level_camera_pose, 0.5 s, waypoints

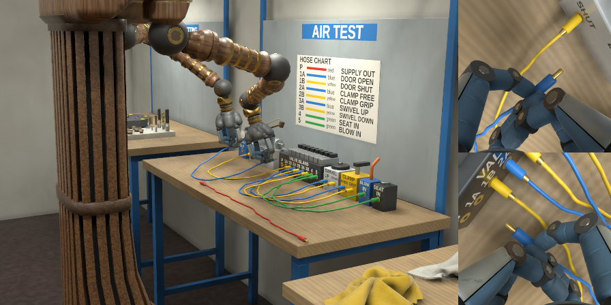R 167 568 2539, 29 94 -20, -89 19 -42, 0, tips 0 36 115, 10 1 157, 0 -6 139, -13 1 158. L 21 544 2772, 17 98 12, 82 -21 53, 0, tips 0 -34 115, 11 -1 159, 0 7 139, -12 -2 159. Base. Camera 628, 0 20 98, 100 0 0
R542642885529594480411519458000t500500500i500500500m500500500r500500500 L505636943517598512582479553000t500500500i500500500m500500500r500500500 B500500500

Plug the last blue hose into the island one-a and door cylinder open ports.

R542647887533593482416520449000t500499507i494500495m500494492r507500495 L508639942518598510587479545000t500501505i494499496m500505492r506501496
